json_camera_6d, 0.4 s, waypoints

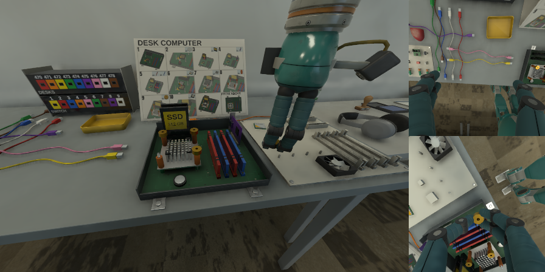R 122 4 237, 0 83 56, -35 52 -78, 8, tips 0 -13 145, 12 12 146, -12 11 147. L -425 -206 175, 0 84 54, 99 -7 12, 126, tips 0 75 145, 12 -74 147, -12 -74 147. Base. Head -8 33. Camera 235, 0 -84 -54
{"right": {"position": [0.122, 0.004, 0.237], "rotation": [0.935, 0.198, -0.293, -0.354, 0.519, -0.778], "gripper": 0.008, "thumb": [0.000, -0.013, 0.145], "index": [0.012, 0.012, 0.146], "middle": [-0.012, 0.011, 0.147]}, "left": {"position": [-0.425, -0.206, 0.175], "rotation": [-0.139, -0.540, 0.830, 0.990, -0.072, 0.119], "gripper": 0.126, "thumb": [0.000, 0.075, 0.145], "index": [0.012, -0.074, 0.147], "middle": [-0.012, -0.074, 0.147]}, "base": [0.000, 0.000, 0.000], "head": [-0.141, 0.575]}

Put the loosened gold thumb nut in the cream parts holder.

{"right": {"position": [0.182, 0.021, 0.248], "rotation": [0.622, 0.432, -0.653, -0.783, 0.346, -0.517], "gripper": 0.000, "thumb": [0.000, 0.003, 0.138], "index": [0.012, 0.002, 0.142], "middle": [-0.012, 0.000, 0.142]}, "left": {"position": [-0.425, -0.205, 0.175], "rotation": [-0.139, -0.540, 0.830, 0.990, -0.071, 0.119], "gripper": 0.126, "thumb": [0.000, 0.075, 0.145], "index": [0.012, -0.074, 0.147], "middle": [-0.012, -0.074, 0.147]}, "base": [0.000, 0.000, 0.000], "head": [-0.133, 0.568]}
